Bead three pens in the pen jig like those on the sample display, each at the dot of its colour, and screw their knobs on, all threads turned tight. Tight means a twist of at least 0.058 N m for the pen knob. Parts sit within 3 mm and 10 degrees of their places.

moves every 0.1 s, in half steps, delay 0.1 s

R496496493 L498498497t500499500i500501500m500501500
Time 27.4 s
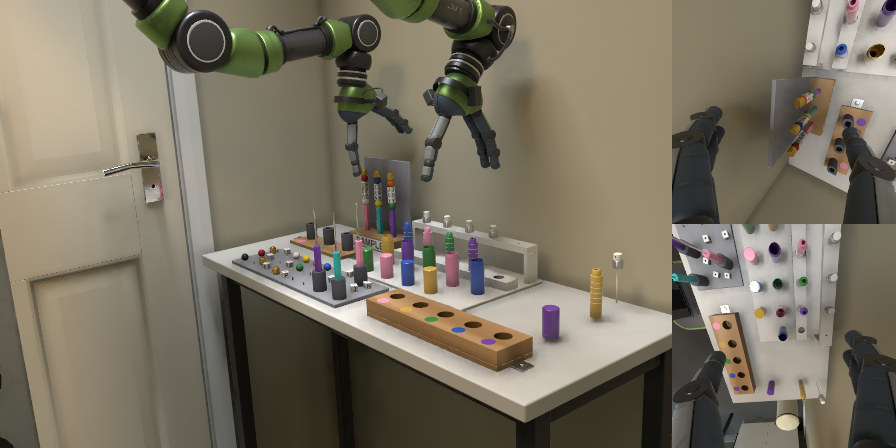C514 R549551542500600500581500558126t500425646i512574647m488574647e509465491 L520550612539588528429548449126t500575645i512426647m488426647e440493555

R505502489503502498500 L506498480502504499500t500491500i500509500m500509500
R524508482509506492500 L517498453502512499500t500488500i500512500m500512500
R543516471513510487500 L522498435503520498500t500489500i500511500m500511500
R556520461518514483500 L520498429505524497500t500489500i500511500m500511500
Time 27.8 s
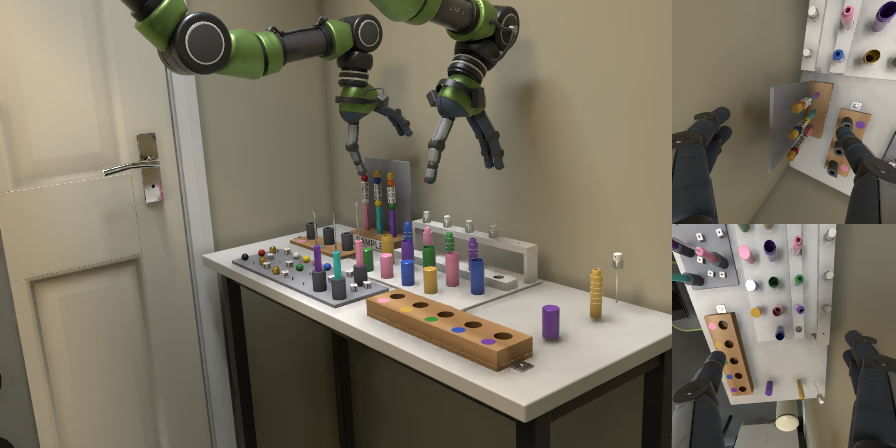C514 R553552540503600503583496556126t500425646i512574647m488574647e508470487 L522551607541587526426548453110t500564646i512437647m488437647e440494552

R566520452522516479500 L512496437505526497500t500489500i500511500m500511500
R571518444522518476500 L503498446505528497500t500489500i500511500m500511500
R571514434525520472500 L494496454505532497500t500489500i500511500m500511500
R569508426524520470500 L486498461507534496500t500489500i500511500m500511500
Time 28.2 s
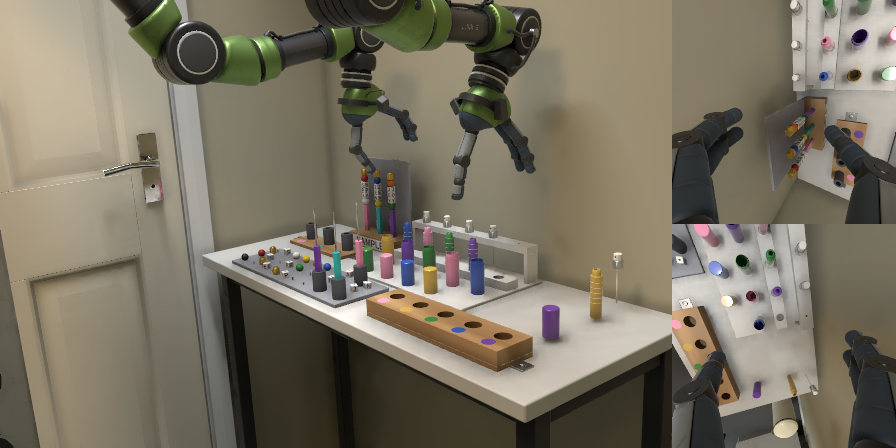C514 R565556532516598514586479546126t500425646i512574647m488574647e506484476 L524550598546586522421551466085t500551646i512450647m488450647e437498547

R561498414525522469500 L482498466507536496500t500489500i500511500m500511500
R554488404526522466500 L477498469508538497500t500489500i500511500m500511500
R545478394525522465500 L476498470508540497500t500489500i500512500m500512500
R536468388525522465500 L471498471509542499500t500488500i500512500m500512500
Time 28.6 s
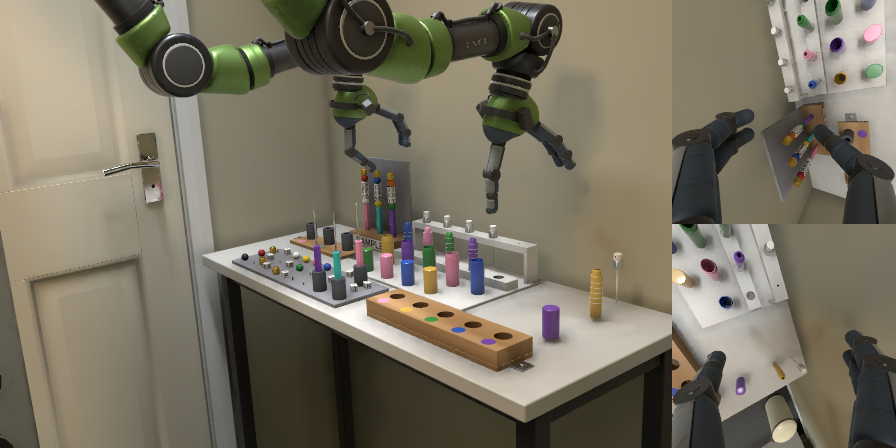C514 R575555518536590525585458531126t500425646i512574647m488574647e499498460 L521550592552584515417554486058t500538646i512463647m488463647e432503543

R522456385522524464500 L471498471509542499500t500488500i500512500m500512500
R511446382520524465500 L470498472509544499500t500487500i500513500m500513500
R498440384517522465500 L470498472509544499500t500487500i500513500m500513500
R489434385517520465500 L468498473510546501500t500495499i500504499m500504499
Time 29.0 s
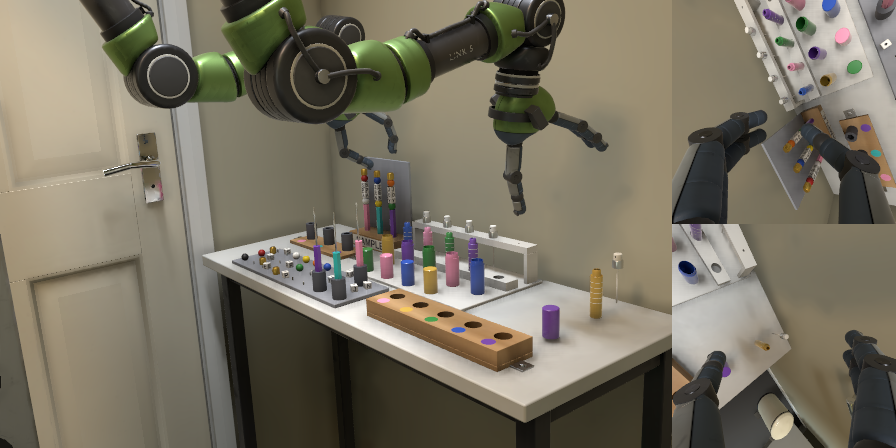C514 R579548502553580529579441516126t500425646i512574647m488574647e489507449 L517550588555583507416554506033t500525646i512475647m488475647e427506541

R479430392517520467500 L469498470510546501500t500484494i500512496m500512496
R472426399514518470500 L469498470510548501500t500495499i500504499m500504499
R470428410511516473500 L469498468511548502500t500486495i500511497m500511497
R467434421508514476500 L469498468511548502500t500504503i500499502m500499502
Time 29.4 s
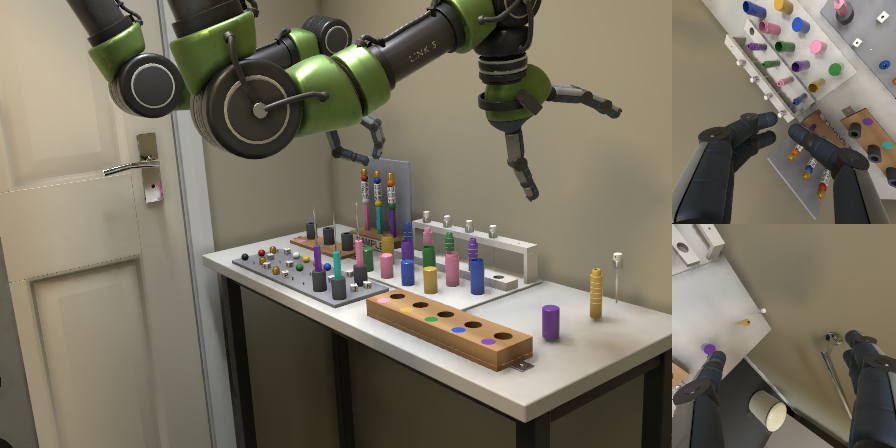C514 R575535482571564529567426501126t500425646i512574647m488574647e472515436 L512550583555584496422553534010t500513643i512485645m488485645e421509537

R474450443507512481500 L470498465512548504500t500494498i500505499m500505499
R482470466 L470498465512548504500t500507503i500496502m500496502
L471498464513550506500
L473498463513550506500
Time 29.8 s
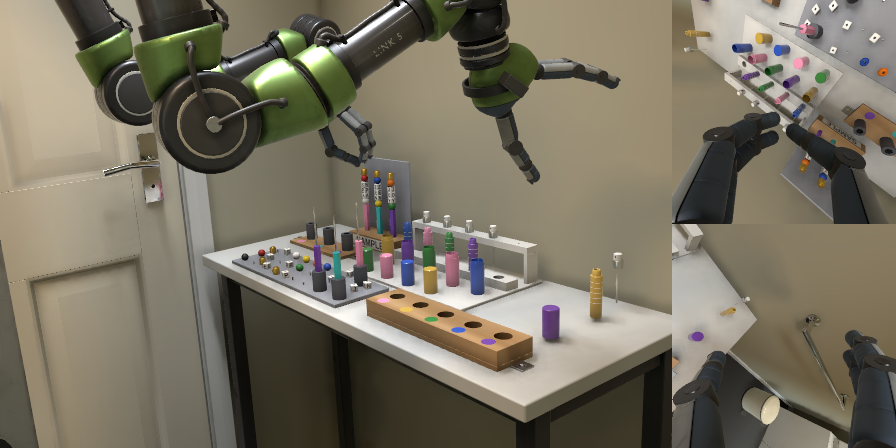C514 R572529475577558527561421495126t500425646i512574647m488574647e465516433 L507550577550585487434548557012t500514644i512486646m488486646e416512533

L475498462513550506500t500503501
L474496460514548507500
L473498458514548507500
L474496457515548509500
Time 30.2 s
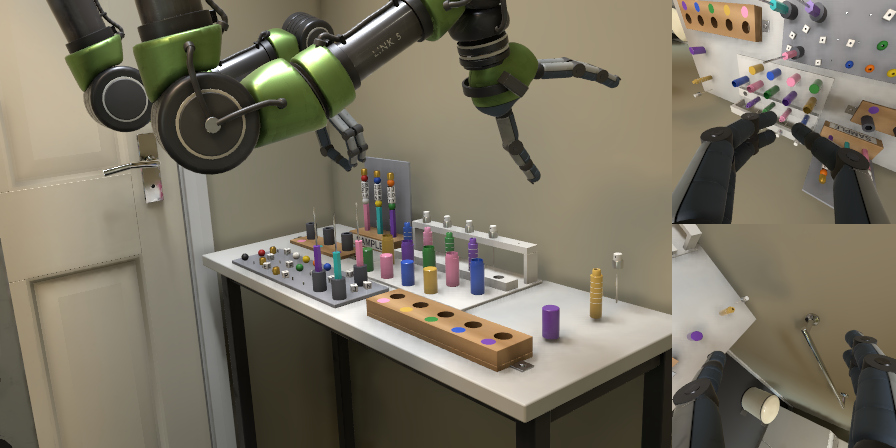C514 R573529475577558526561421495126t500425646i512574647m488574647e465516433 L503549570543589481451540577016t500517645i512484646m488484646e412513530

L474498457515546509500
L475496459515546509500
L477498458514544510500
L478498459514544510500
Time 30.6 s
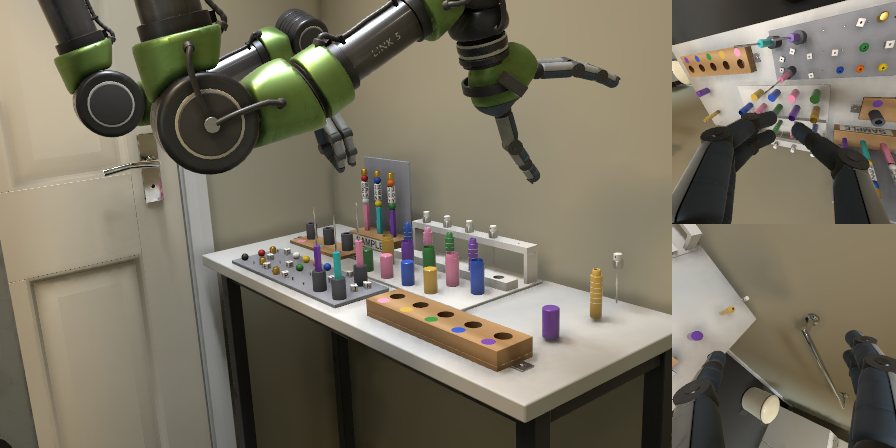C514 R572529475577558526561421495126t500425646i512574647m488574647e465516433 L499549563532592479471531591016t500517645i512484646m488484646e408514527

L480498458515544509500
L478498459517542511500
L480496458517542511500
L480496458517540511500
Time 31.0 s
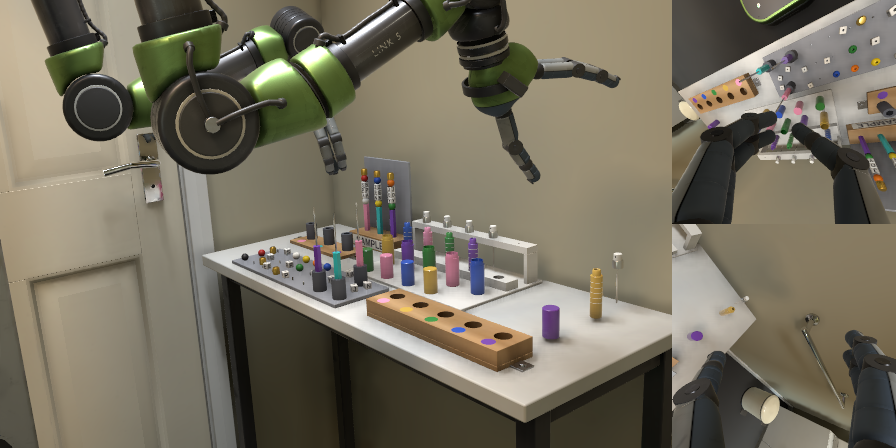C514 R572529475577558526561421495126t500425646i512574647m488574647e465516433 L495549557522596481493521598016t500517645i512484646m488484646e405515524

L480498458515538509500
L481498460515536509500
L484498460515534509500
L483498463514532510500
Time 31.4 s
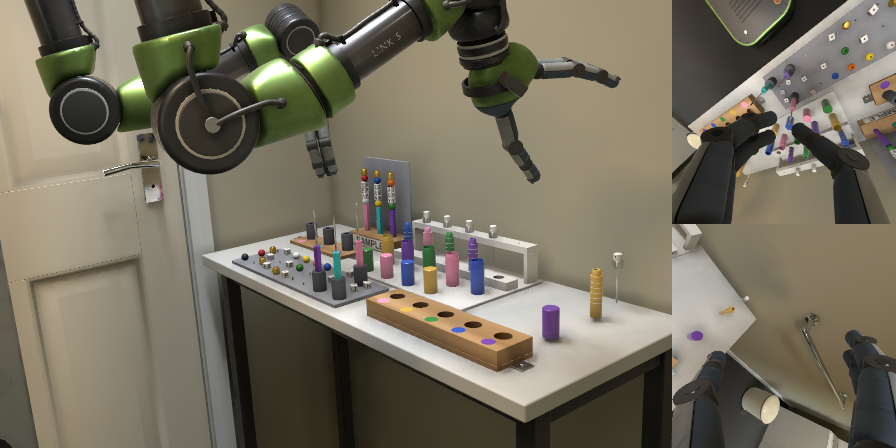C514 R573529475577558526561421495126t500425646i512574647m488574647e465516433 L492549550513598486513512598016t500517645i512484646m488484646e402516521

L484498465514530510500
L485498467514530510500
L486498468514528510500
L486498471513526508500
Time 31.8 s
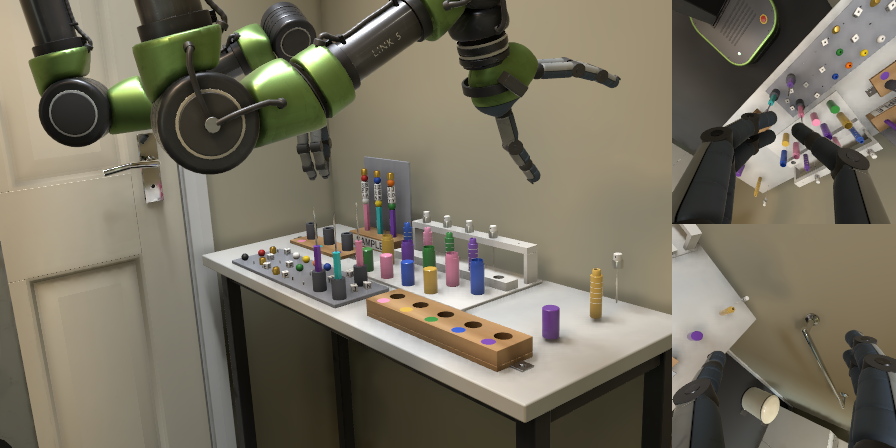C514 R573529475577558526561421495126t500425646i512574647m488574647e465516433 L490549545505600493529505596016t500517645i512484646m488484646e400516520

L487498473513522508500
L488498474512520507500
L490498481509516506500
hold
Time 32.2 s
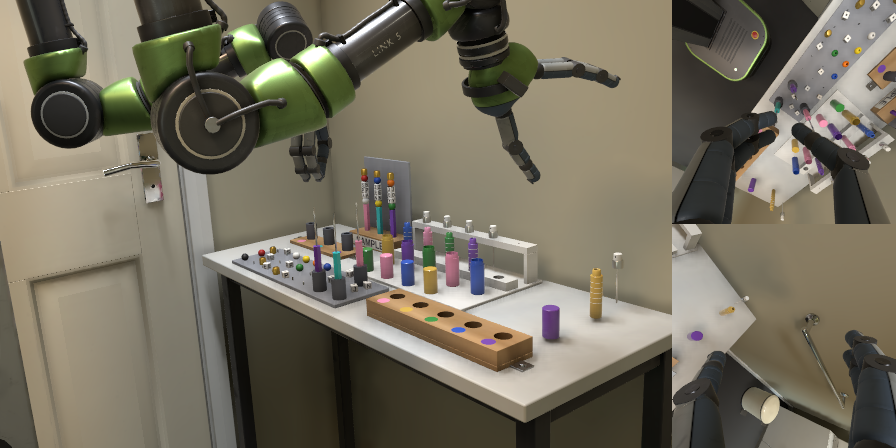C514 R573529475577558526561421495126t500425646i512574647m488574647e465516433 L488549541500600499540501592016t500517645i512484646m488484646e398517519

hold
hold
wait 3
R496496501 L496498498
hold
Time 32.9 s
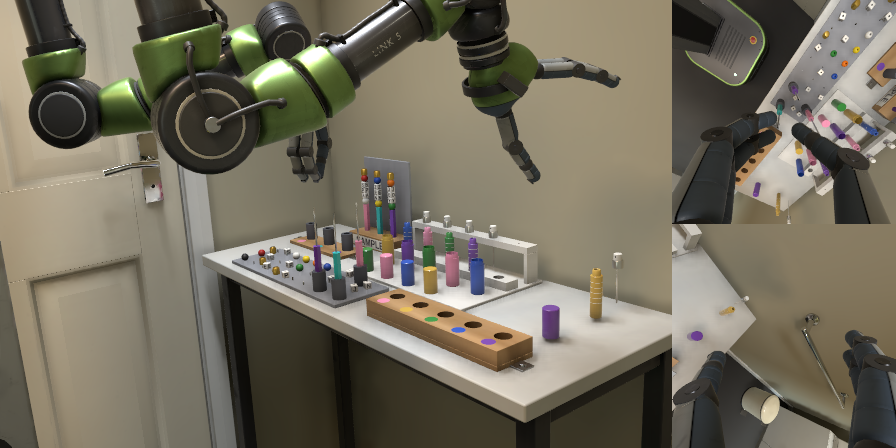C514 R573529475577558526561421495126t500425646i512574647m488574647e465516433 L488549540499600500542500591016t500517645i512484646m488484646e398517519

hold
L497500499
hold
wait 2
B500505500
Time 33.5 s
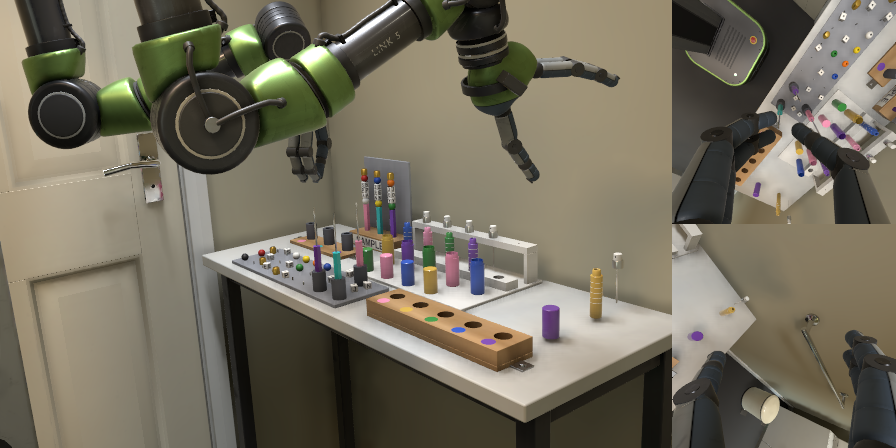C514 R572528475577558526561421495126t500425646i512574647m488574647e465516433 L488549540499600500542500591016t500517645i512484646m488484646e398517519

B502516500
B503526500
L491500508499500498500 B503528499
L492500510 B501518500
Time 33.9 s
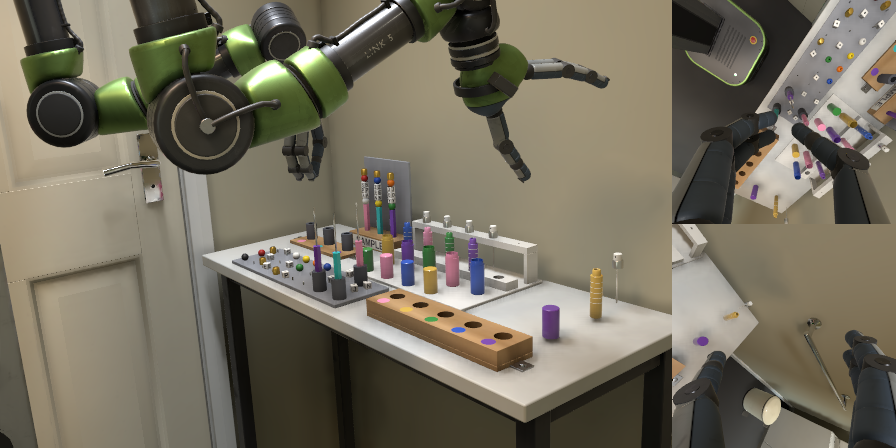C514 R569529480577558527561421495126t500425646i512574647m488574647e462516437 L485549545499600500542500591016t500517645i512484646m488484646e395517523

hold
hold
hold
hold
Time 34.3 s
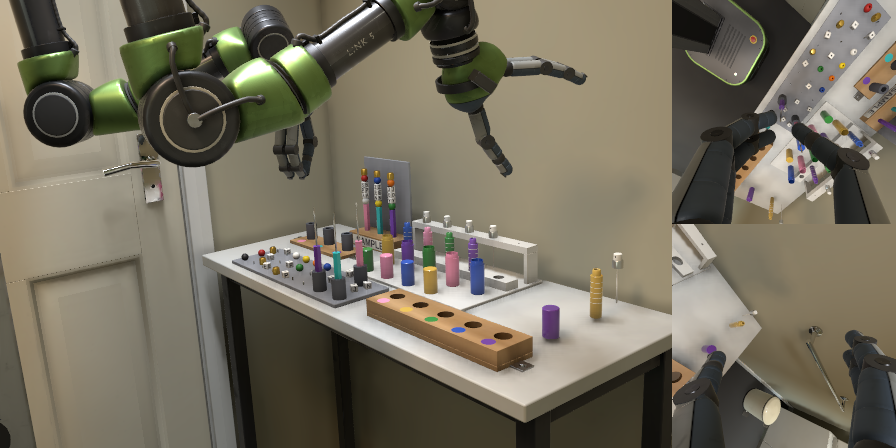C514 R567528483577558526561421495126t500425646i512574647m488574647e460516441 L483548549500600500542500591016t500517645i512484646m488484646e393517527

hold
hold
R491494508
hold
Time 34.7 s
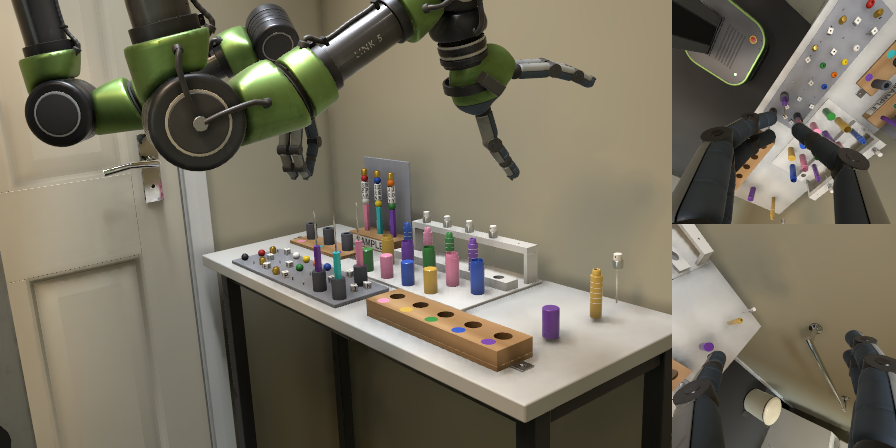C514 R567528484577558526561421496126t500425646i512574647m488574647e460516441 L483549549500600500542500591016t500517645i512484646m488484646e392517527

hold
hold
hold
hold
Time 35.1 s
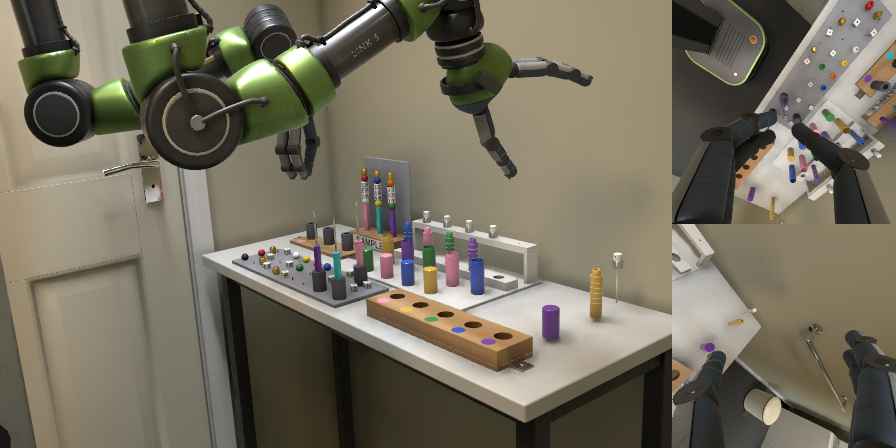C514 R567528483577558526561421495126t500425646i512574647m488574647e460516441 L483549549500600500542500591016t500517645i512484646m488484646e392517527

hold
R497502502 L497504502
R496510501e501514502 L496512501e500514500
R497516499e501518502 L497518499e500520500
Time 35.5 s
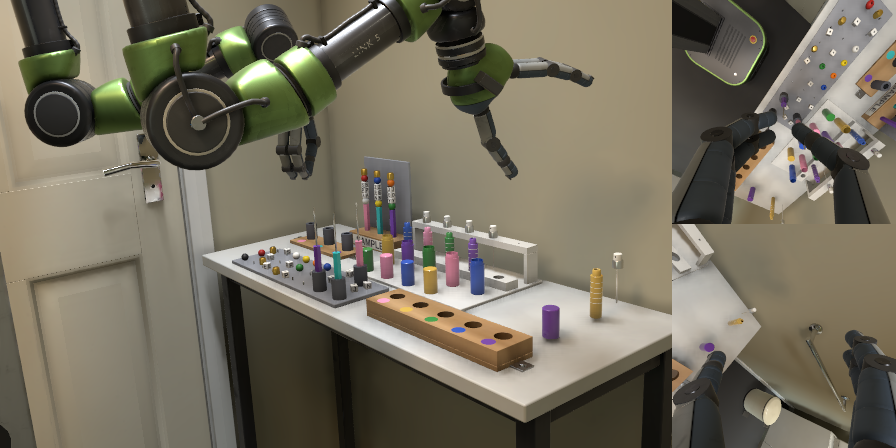C514 R567529483577558526561421495126t500425646i512574647m488574647e460516441 L483549549500600500542500591016t500517645i512484646m488484646e393517527

R497514499
hold
hold
hold
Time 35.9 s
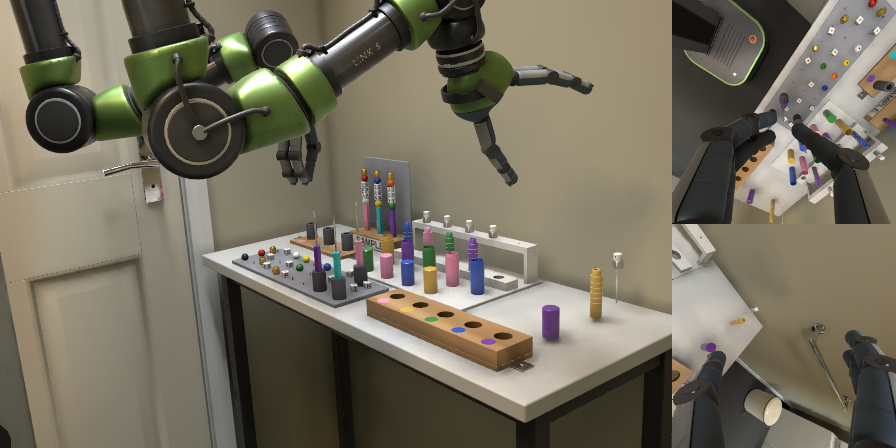C514 R567531483577558526561421495126t500425646i512574647m488574647e460519441 L483551549500600500542500591016t500517645i512484646m488484646e393519527

hold
L503518498
L509538496
L516568495
R499498498 L518588495500502500500
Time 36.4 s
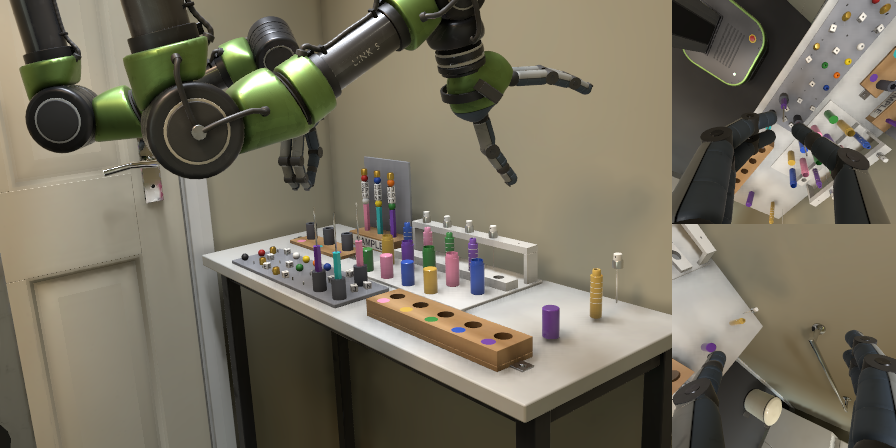C514 R567531483577558526561421495126t500425646i512574647m488574647e460519441 L484556548500600500542500591016t500517645i512484646m488484646e393519527

L514604496
L508610497
L502604499501500497500
L497592499
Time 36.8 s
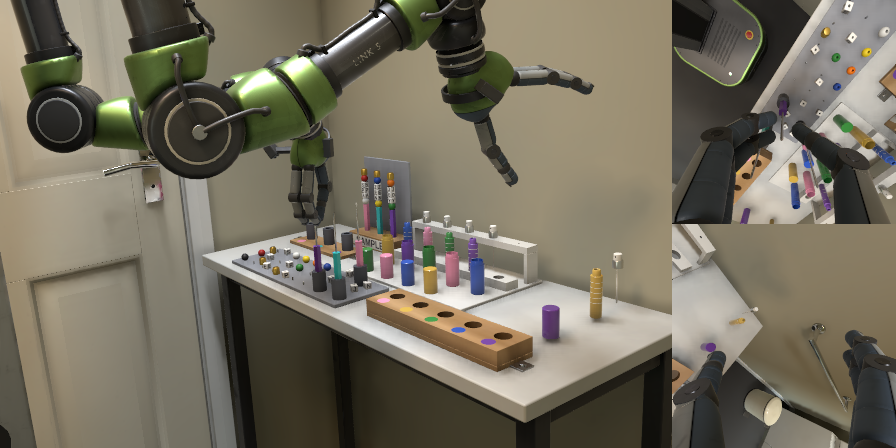C514 R567531483577558526561421495126t500425646i512574647m488574647e460518441 L486573548499600500542500591016t500517645i512484646m488484646e393519527

L497570499
L497548499
L497528499
L497514499
